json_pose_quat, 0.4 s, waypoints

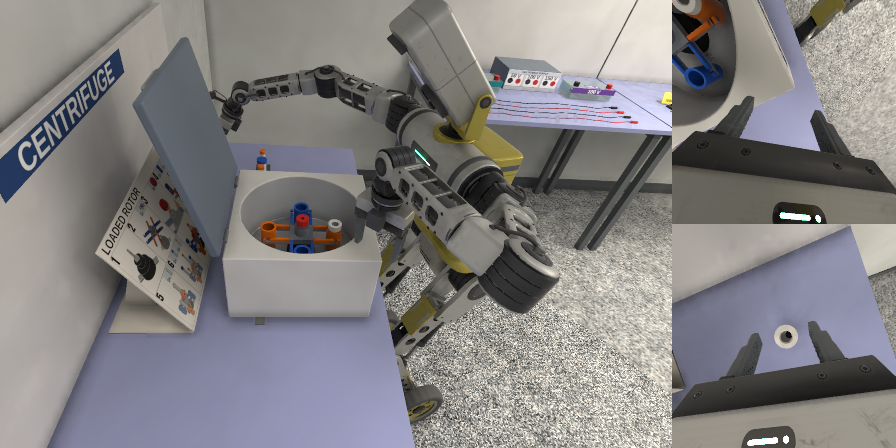R 539 -621 859, 43 -19 -88, -40 -92 0, 66. L 289 160 1002, 0 0 -100, -57 82 0, 80. Base. Camera 644 703 1585, -32 -70 -64, -94 34 10
{"right": {"position": [0.539, -0.621, 0.859], "rotation": [0.050, 0.950, -0.197, 0.237], "gripper": 0.066}, "left": {"position": [0.289, 0.160, 1.002], "rotation": [0.000, -0.299, 0.954, 0.001], "gripper": 0.080}, "base": [0.000, 0.000, 0.000]}

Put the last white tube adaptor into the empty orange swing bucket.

{"right": {"position": [0.538, -0.621, 0.835]}}
